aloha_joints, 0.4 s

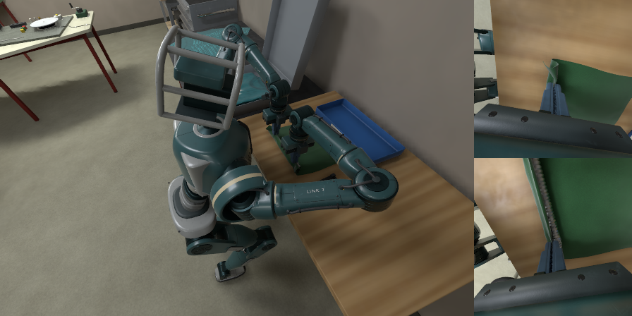R joints 107 29 -91 124 107 -89 5, 316 -67 37, -1 -2 -100, 100 -3 -1, 2. L joints 132 32 -117 126 -61 70 -13, 323 103 38, -2 0 -100, 100 -5 -2, 2. Torso joints 245. Base. Camera -44 -518 710, 18 62 -76, 93 -36 -7
[2.297, 0.563, -2.049, 2.198, -1.069, 1.214, -0.228, 0.02, 1.868, 0.514, -1.592, 2.156, 1.865, -1.548, 0.095, 0.02, 0.245, 0.000, 0.000, 0.000]

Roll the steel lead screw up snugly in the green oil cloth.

[2.269, 0.549, -2.059, 2.149, -1.085, 1.217, -0.257, 0.05, 1.852, 0.515, -1.605, 2.117, 1.840, -1.551, 0.056, 0.00, 0.244, 0.000, 0.000, 0.000]
